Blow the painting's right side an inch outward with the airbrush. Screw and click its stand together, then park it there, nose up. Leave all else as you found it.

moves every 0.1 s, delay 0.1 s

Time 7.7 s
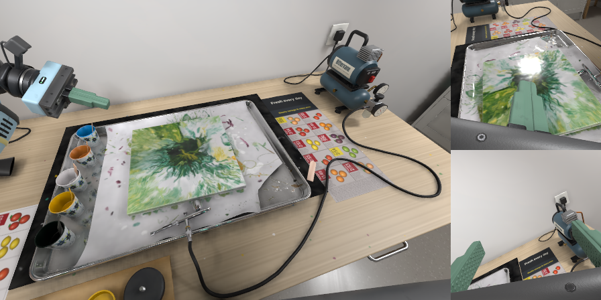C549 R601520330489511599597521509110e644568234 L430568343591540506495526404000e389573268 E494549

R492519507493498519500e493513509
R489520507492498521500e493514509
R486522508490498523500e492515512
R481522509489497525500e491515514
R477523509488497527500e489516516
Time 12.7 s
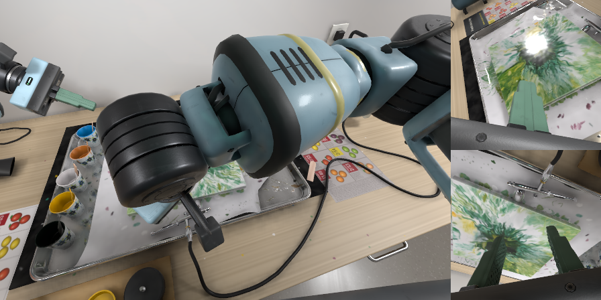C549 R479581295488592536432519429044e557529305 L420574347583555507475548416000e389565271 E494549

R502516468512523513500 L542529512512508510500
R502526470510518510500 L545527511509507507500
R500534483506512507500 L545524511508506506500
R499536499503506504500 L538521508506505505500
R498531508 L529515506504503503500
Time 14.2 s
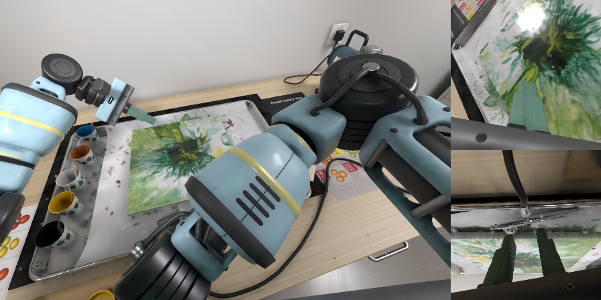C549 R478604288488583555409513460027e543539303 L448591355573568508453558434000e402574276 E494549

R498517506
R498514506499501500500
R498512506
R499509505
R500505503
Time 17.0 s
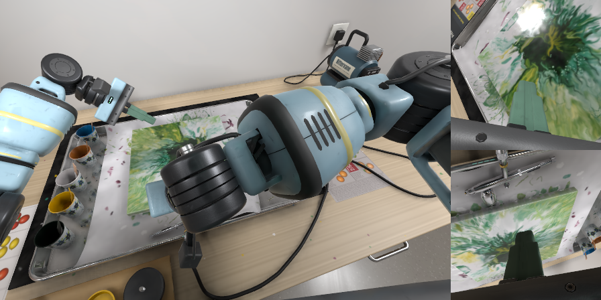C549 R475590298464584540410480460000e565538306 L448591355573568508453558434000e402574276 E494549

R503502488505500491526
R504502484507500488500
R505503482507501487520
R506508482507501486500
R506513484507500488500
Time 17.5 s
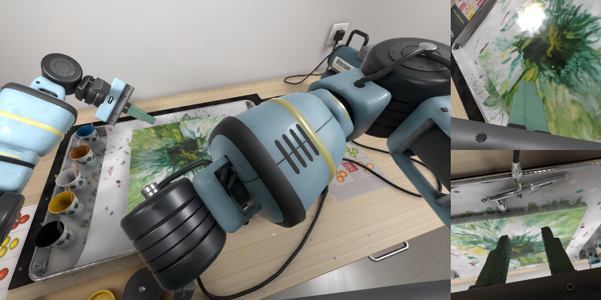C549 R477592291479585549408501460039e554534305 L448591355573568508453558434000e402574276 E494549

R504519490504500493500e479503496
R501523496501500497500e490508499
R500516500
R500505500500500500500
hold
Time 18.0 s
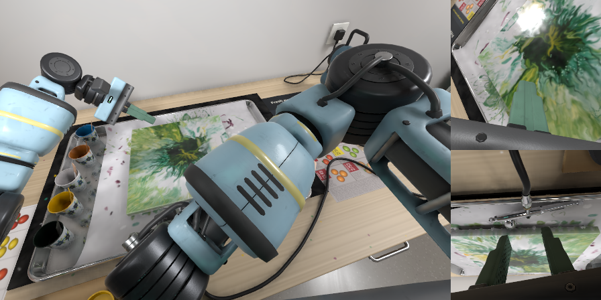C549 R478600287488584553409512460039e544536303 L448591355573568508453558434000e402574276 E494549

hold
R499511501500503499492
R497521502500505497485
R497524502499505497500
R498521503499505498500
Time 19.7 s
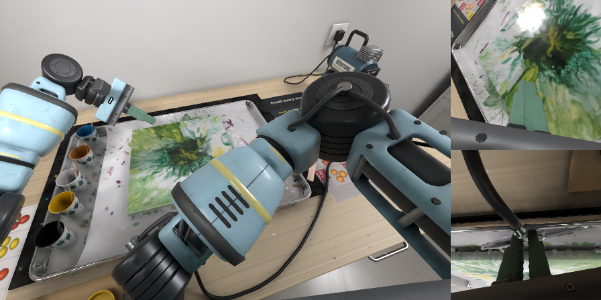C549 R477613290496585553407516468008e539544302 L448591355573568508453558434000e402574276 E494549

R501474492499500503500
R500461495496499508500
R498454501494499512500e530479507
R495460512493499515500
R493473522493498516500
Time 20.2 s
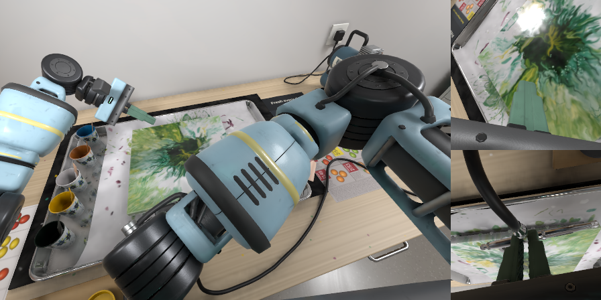C549 R477598288486586549406504466008e547537304 L448591355573568508453558434000e402574276 E494549

R492485531492498517500
R492491535492498517500
R492493537492498517500e539516499
R492493537493498517500e534515497
R492492537493499517500e529518496
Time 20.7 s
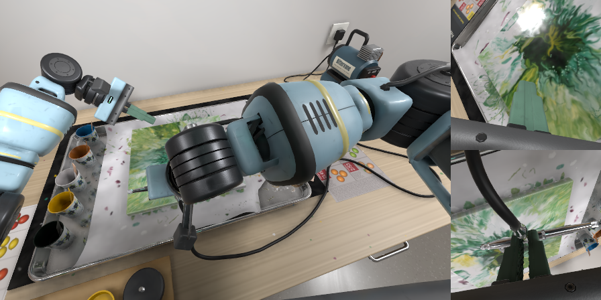C549 R472589304458584535411470465008e569542306 L448591355573568508453558434000e402574276 E494549

R492493537492499517500e525519496
R492492537492498518500e520516496
R493491537492498518500
R493490538493498517500
R491493538493499516500
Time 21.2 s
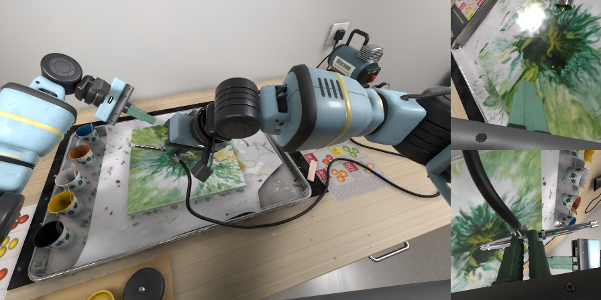C549 R468584325432570521427439470008e582550304 L448591355573568508453558434000e402574276 E494549

R485500537495499512500
R480508534497500508500
R479512529499500504500
R481513522
R488508511
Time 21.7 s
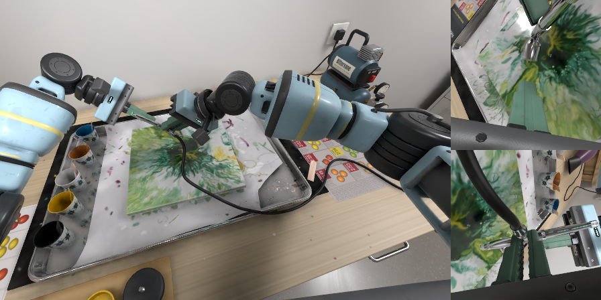C549 R460586344419557514441423475008e575560304 L448591355573568508453558434000e402574276 E494549

R496503503
R500500500
hold
hold
hold
hold
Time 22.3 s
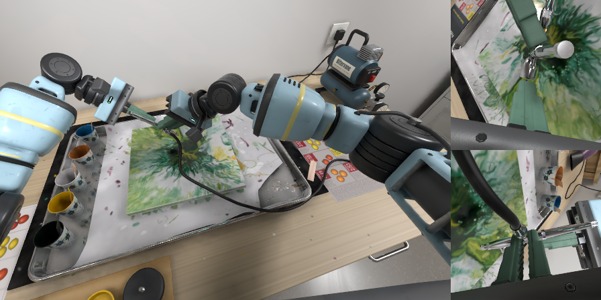C549 R457588347419557515441423474008e570561304 L448591355573568508453558434000e402574276 E494549

R499499499
hold
R500499500
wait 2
Le498497499
Le493492499
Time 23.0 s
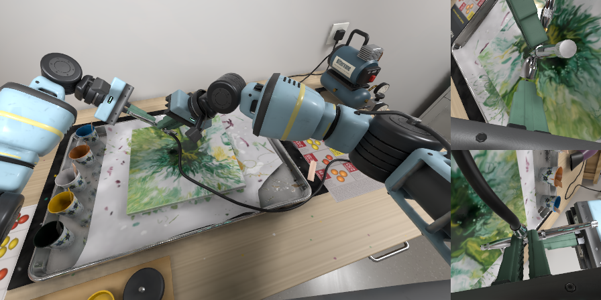C549 R457588347419557515441423474008e570561304 L448591355573568508453558434000e402574276 E494549

Le490489499
Le489489499
Le490489499
Le491488499
hold
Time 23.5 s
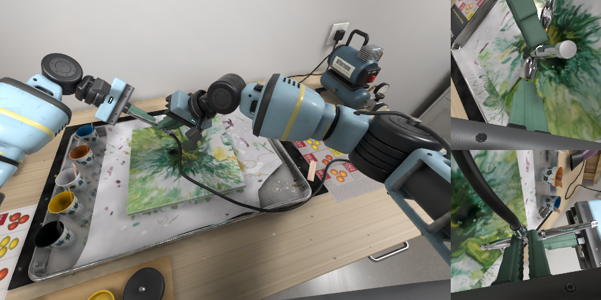C549 R457589347419557515441423474008e570561304 L448591355573568508453558434000e397569276 E494549

hold
hold
hold
R500500500499501499500 L505501495
R499500501 L510501490
R498500504499500499500 L511499489
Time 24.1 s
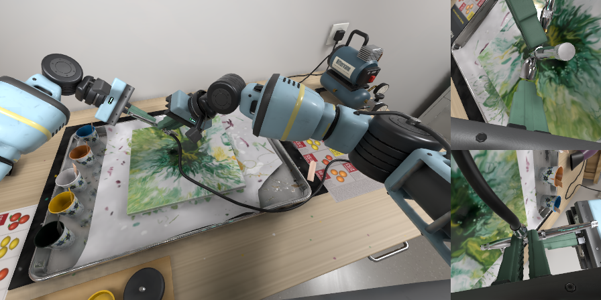C549 R457589347420558515440424475008e570561304 L449591355573568508453558434000e396568275 E494549

R498502505 L510496490e493500496
R501501499501503500500e503496501 L510496488500503500500
R502501493501506501500e510494501 L512497483500507499500
R502501489501507501500 L513497480499508498500
R502503489501508500500 L512498479499509498500
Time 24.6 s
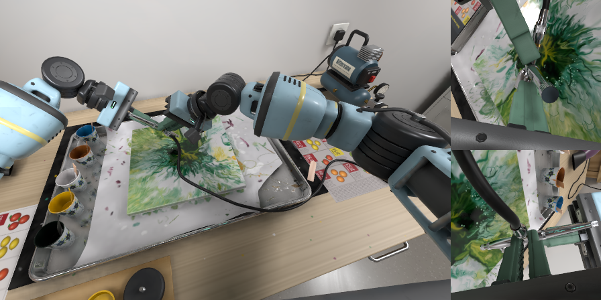C549 R458588345421559516439424478008e571559304 L452591350572569508451558435000e392569272 E494549

R502501489501508500500 L512497480499509498500
R503502490501507500500 L512498480499508498500
R503502490501507501500 L512498480498508499500
R503502490501508501500 L512498480498509499500
R503501490501508500500 L512498480499509498500
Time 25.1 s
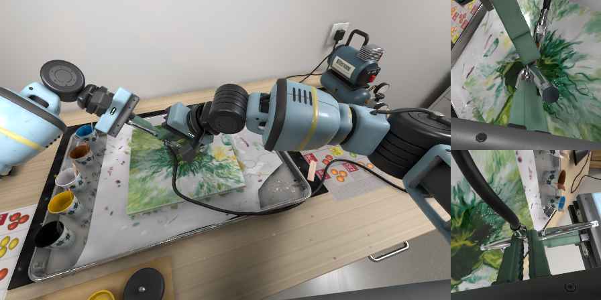C549 R460589336423559524437424485008e577559304 L455591341572569499444558440000e391570270 E494549

R505502490501507500500 L512498480499508498500
R508502492501507500500e507506497 L515498481499508498500
R512502495501507500500e509504497 L518498484498508499500
R514502499501506500500e511503497 L521499488498507499500
R514503504 L520499493
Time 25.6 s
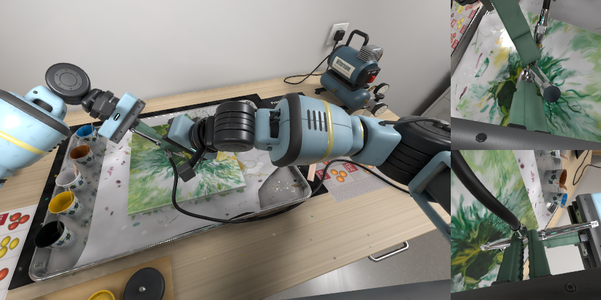C549 R464588328426559533436424492008e581562303 L460591334572569491438558447000e391571270 E494549

R508502512501501500500 L512498500499501498500
R500502519501498500500 L504498507499498498500
R495503522501496500500 L500499510499496499500
R494502522501495500500 L499499511499496499500
R494501523501495500500 L500498510499496498500
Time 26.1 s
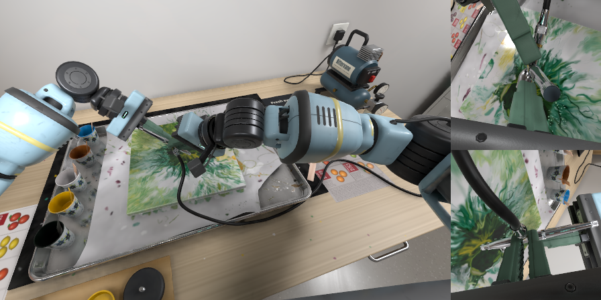C549 R467589332425559530436424490008e584560302 L463591338572569494440558445000e393571272 E494549

R494501523501496500500 L500498511499496498500
R494501523502496500500 L500498511498496498500
R494502522502496500500 L501497510498496499500
R494502522501496500500 L501497510499496499500
R493502522501496501500 L501498510499497498500
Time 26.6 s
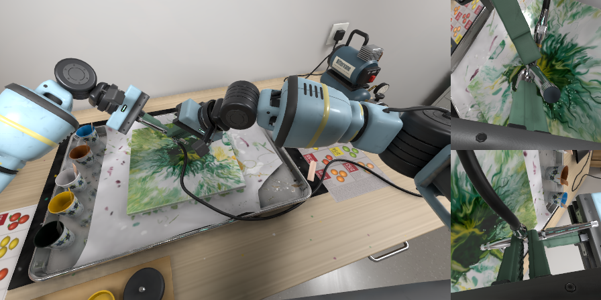C549 R465589340422559522437424483008e580557304 L459591346572569502447558438000e395570273 E494549

R493502522502495501500 L502498511499497498500
R493502522502495500500 L502498511499496498500
R493501522501496500500 L502498510499496498500
R493501522501496500500 L503497510499496498500e504495505
R496502522502496501500 L507497511499497498500
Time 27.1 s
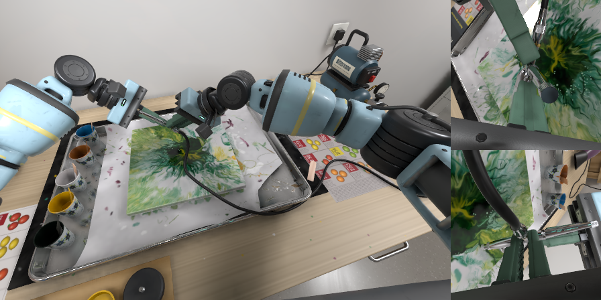C549 R462588349420559512440424476008e573559304 L456591354572569510454558433000e396569275 E494549

R500502521502497501500 L511497511499497498500
R506503519501498501500 L517498509499498498500
R508502515 L521497506
R507502505502503500500e508497500 L520497496499504498500
R503502495502506500500 L517497486499507498500
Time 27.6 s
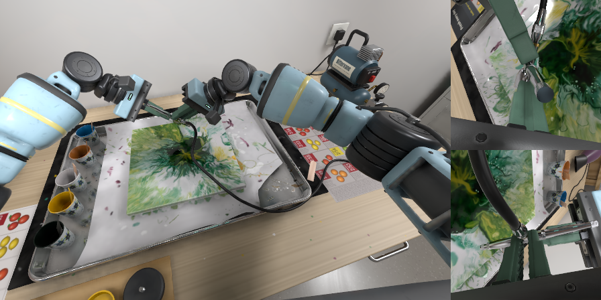C549 R465589357419559506442424471008e569561304 L458591361570569516459558429000e401567279 E494549

R501502489501507501500 L514497480499508497500
R500502487501507501500 L514497479499509497500
R501502488501507501500 L514497480499509498500
R501502488501508501500 L514497480499509498500
R501502488501508501500 L513498479499509498500
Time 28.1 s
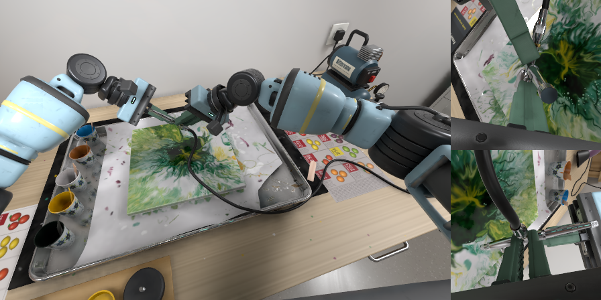C549 R468589350421559514439424476008e579558304 L462591355572569509453558434000e399568277 E494549

R502502488501507501500e511493499 L513498479499509498500
R503502489501507500500 L512498479499509498500
R502501490501507500500 L512497480498509498500
R502501490501507501500 L512497480498508498500
R503502489501508501500 L512498479499508498500
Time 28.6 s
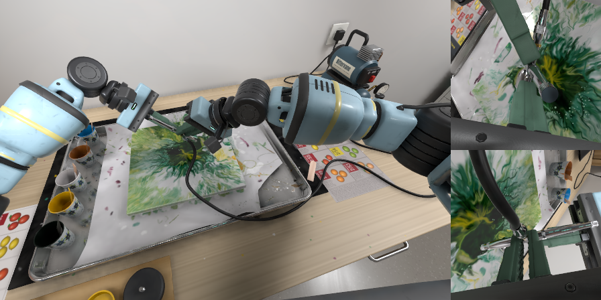C549 R470589341423559523437424483008e586555303 L465591346573569501446558440000e398570276 E494549

R504503489501508500500 L512499479499509498500
R503502490501507500500 L512498479499509499500
R503502490501507500500e503505498 L512498480498509499500
R504501491501508500500 L511498479498509498500
R505501491501508500500 L511498479499508498500
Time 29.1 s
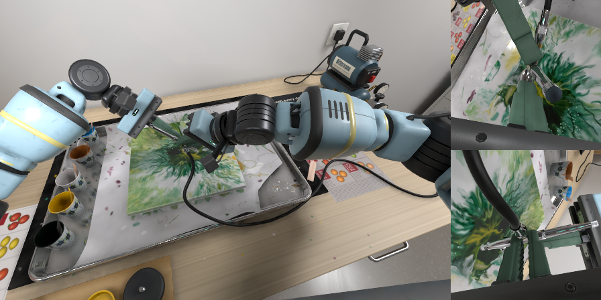C549 R473589332425559531436424490008e590557301 L468591338572569493439558446000e397572275 E494549

R505501491501508500500 L512498480499508499500e499501499
R508502493501507500500 L515499482498508499500e503500502
R512502497501506500500 L517499485498507499500
R514501505 L518498493
R512502512501501500500 L517498500499502499500
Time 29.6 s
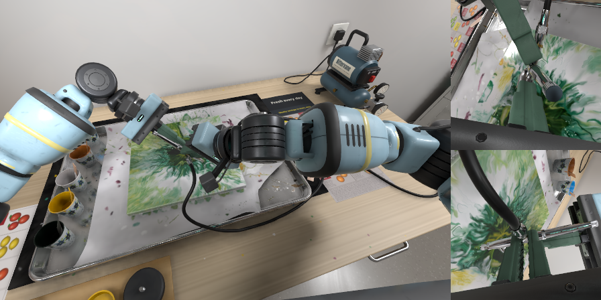C549 R477589325429559539435424497008e593561299 L473591332571569485434558452000e398572274 E494549

R506502518501498500500 L510499506499499499500
R499502522501496500500 L503499509498497499500
R495501523501496500500 L499498510498496498500
R494501523501496499500e493489505 L499498510499496498500
R494502522501496499500e490489506 L499499510499496499500
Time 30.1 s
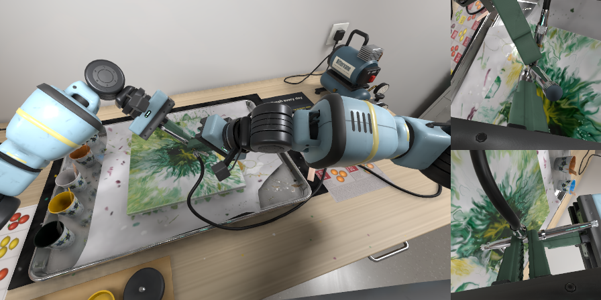C549 R479589331427559534436424493008e596558299 L475591337572569489437558449000e401571277 E494549

R494502523501496500500 L500498510499496499500
R495503522501495500500 L500499510498496498500
R495501523502495501500 L500498510499496498500
R493501522502496501500 L500498510499496498500
R493501522501496500500 L500497510499496498500
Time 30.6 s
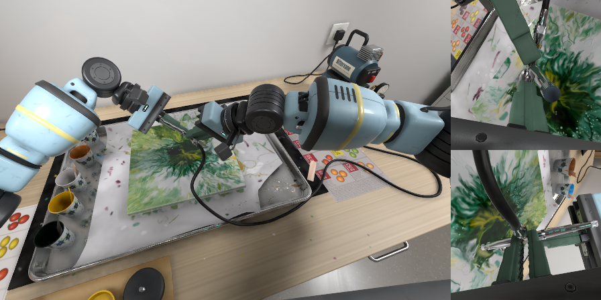C549 R477589339423559525437424486008e592554301 L472591345573569498443558442000e401570277 E494549

R493501522501496500500 L501497510499496498500
R493501522502495500500 L502497510499496499500
R494502522502495500500 L502498510499496499500
R493502522501496501500 L503498510499497498500
R493502522501496501500 L503497511499497498500
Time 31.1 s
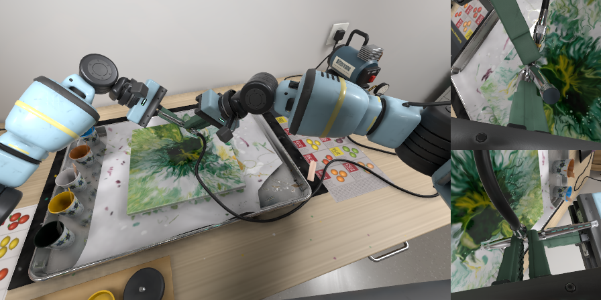C549 R475588348421559517438424479008e586555303 L469591353572569507450558436000e402569279 E494549

R492501522502496500500 L503497511499496498500
R492502522502496500500 L503497510499496498500
R492502521502496501500 L503497510499496497500
R492502521502496501500 L505497511499497497500
R493501519501496501500 L504498510499497498500
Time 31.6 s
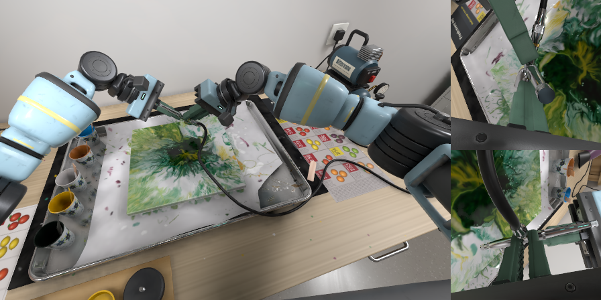C549 R473589357420559508441424472008e576558304 L466591361571569515458558431000e405567280 E494549

R495500510 L500499508
R497500501 L495500506499501498500
R499500498501501500500 L496500503
hold
hold
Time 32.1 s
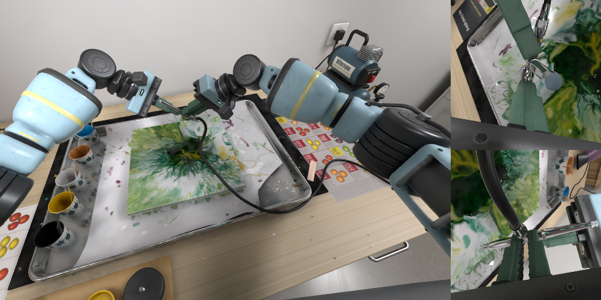C549 R471588360419559505443424469008e571559304 L463591366571568517461558429000e407566282 E494549

hold
hold
hold
R501500501e501496501
Le498497500
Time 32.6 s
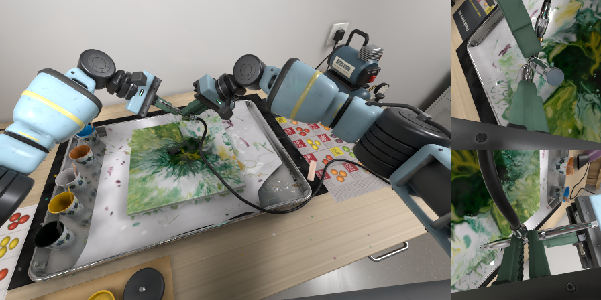C549 R471588360419559505443424469008e571559304 L463591366572568516461558429000e408566282 E494549

hold
R500499500 L500500500
hold
L502500500
R500501504 L508499497
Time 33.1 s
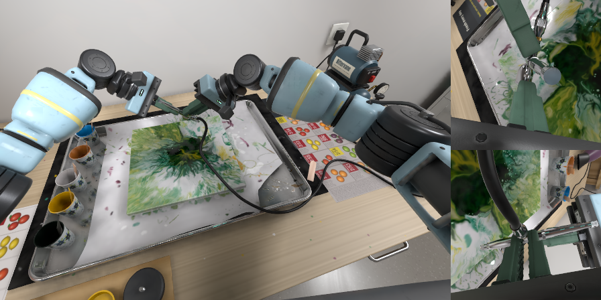C549 R472588361419559505443424469008e572558305 L463591366572568516461558429000e407565282 E494549

R500502506 L514498494
R500501501500502500500 L513498491500502500500
R500501496501504501500 L512497488500505499500
R499501494502505501500 L512497486499506498500
R498502493501505501500 L512497486499506498500
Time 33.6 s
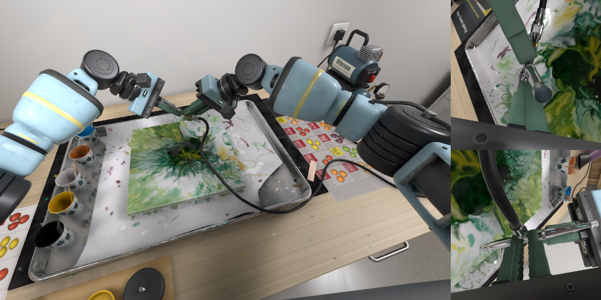C549 R473589360420559506442424471008e574558304 L466591364571569516460558429000e406566282 E494549

R498501493501505501500 L511497486499506498500
R499502493501505501500 L511497486499506498500
R499502493501505500500 L511497486499506498500
R499501494501505500500 L511497486499506498500
R499501494501505501500 L511497486499506498500
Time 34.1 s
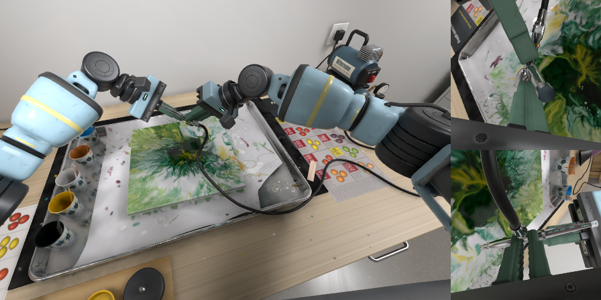C549 R474589355420559512440424475008e581557304 L467591359572569512455558432000e405567281 E494549

R500502494501505501500 L511498485499506498500
R500502494501505501500 L511498485499506498500
R499501494501505501500 L510497485499506498500
R499501494501505501500e505492500 L510497486499507498500
R500502494501505500500 L510497486499507498500
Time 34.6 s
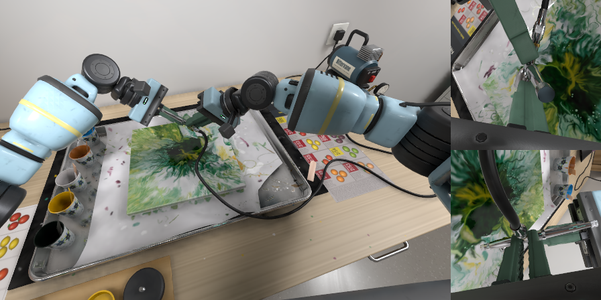C549 R475589349421559517439424479008e586555303 L469591354572569507451558435000e403569279 E494549

R501502495501505500500 L511498486499506498500
R500501494501505500500 L510498485499506498500
R501501494501505501500 L510498485499506498500
R501501495501504501500 L509497485499506499500
R501502495501504500500 L509497486498506499500
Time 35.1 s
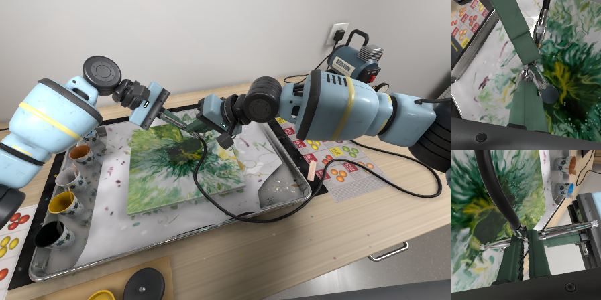C549 R477589344423559523437424483008e590552302 L471591349573569502446559439000e403570279 E494549

R501502495501505500500 L509498486498506498500
R501501495501505500500e503498499 L510498485499506498500
R501501495501505500500e503499499 L509498485499506498500
R501501496501505500500e502502499 L509498486499506499500
R502502495501505500500e502505499 L509498486499506499500
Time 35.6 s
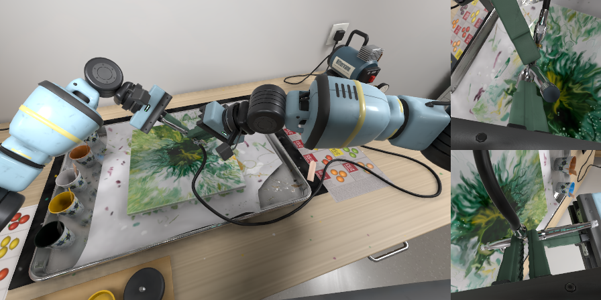C549 R478589339424559528436424487008e593551301 L473591344573569496442558443000e402571278 E494549

R502501496501505501500e503505499 L509497485499506498500e499500500
R502501495501505501500 L509498485499506498500
R502501496501505500500 L509497485499506499500
R502501496501505500500 L509499485498505499500
R502501496501505500500 L508499486498505499500
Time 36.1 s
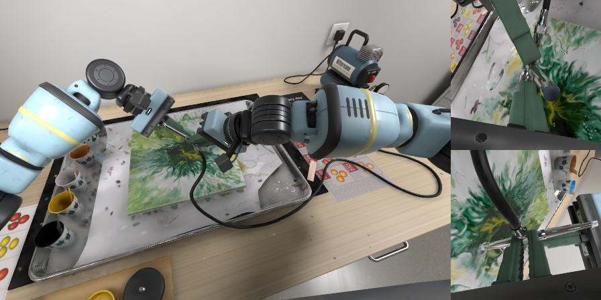C549 R480589333426559533436424491008e596553300 L475591339572569491438558448000e401571277 E494549

R502502496501505500500 L508499485498506498500
R502501496501505500500 L508498485499506498500
R503501496501505500500 L508498485499506499500
R501501496501505500500 L506498486499506499500
R498502497501505500500 L503499486498505499500
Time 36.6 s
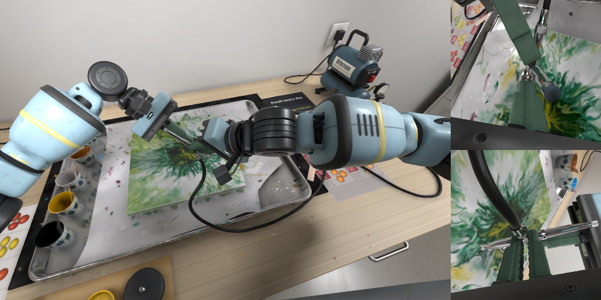C549 R481589328428559537435424496008e597556299 L477591334571569486435558452000e401572277 E494549

R493502499e491503503 L498499488
R489501502 L494498491
R489501507501500500500 L493498496499501499500
R491501511501499500500 L494499499499500499500
R494501514501499500500 L497499502499498499500
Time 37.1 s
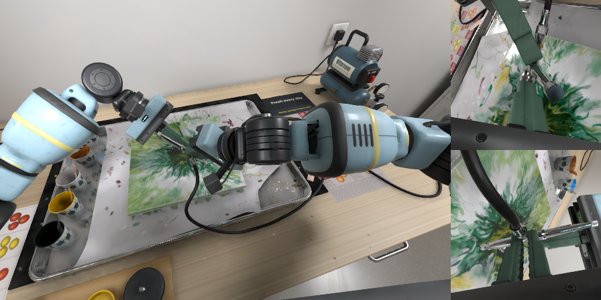C549 R478589325429559539435424497008e594557300 L475591332571569485434558453000e399572275 E494549

R495501515501498500500 L499499504499498499500
R496502516501498500500 L500499505498498499500
R496502516501498500500 L500498505498498498500
R496501516501498500500 L500498505499498498500
R496501516502497500500 L500498504499498499500
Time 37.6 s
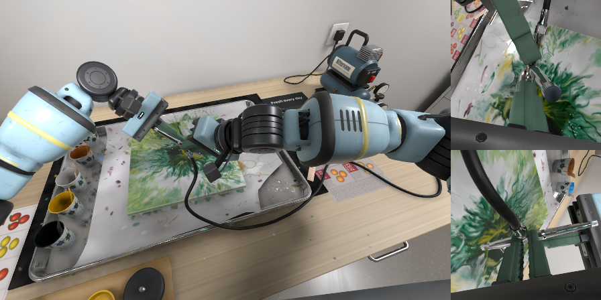C549 R476589330427559534436424494008e592555301 L471591336572569489437558448000e398572275 E494549

R496502515502497499500 L501498504499498499500
R496501516501498500500 L501498505499498499500
R496501516501498500500e493493503 L501498505499498498500
R496502516501498500500e494492503 L501498505499498498500
R495501516501498500500 L501498504499499499500
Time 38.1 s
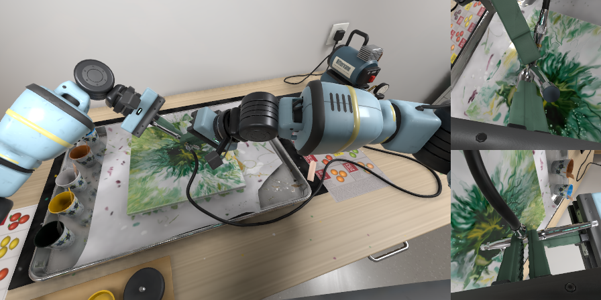C549 R474589335425559529436424489008e590552302 L469591341573569495441558444000e398571275 E494549

R495502515501498500500 L502498504499499499500
R496501516501498500500 L503498505499498499500
R496501516501498500500 L502498505498498498500
R496501516501498500500 L502498504498498498500
R495501515502497500500 L503498504499498498500
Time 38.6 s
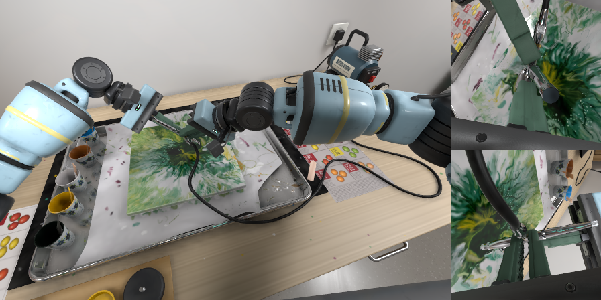C549 R472589341423559524437424485008e587549303 L467591346573569500445558440000e399570276 E494549

R495501515502497500500 L503498505499498498500
R495501515501498501500 L503498505499499499500
R495502515501498501500 L503497505499499499500
R495502515501498500500e490502502 L503497505499498498500
R495501515501498500500 L503498505499498498500
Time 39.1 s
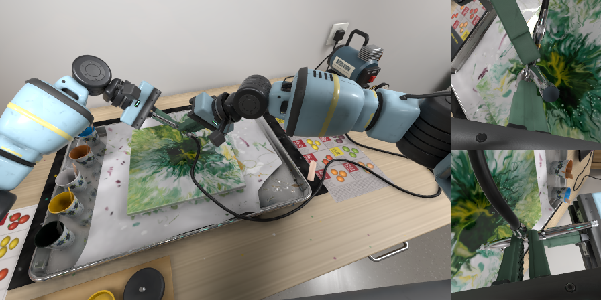C549 R471589346421559519438424480008e584551304 L465591351572569504449558437000e400569277 E494549

R494500515501498500500 L503498504499498498500
R494502515501498501500 L504498505499498498500
R494501515502498501500 L504498505499499498500
R494502514502497501500 L504497505499499498500
R494501514501497501500 L505497505499498498500
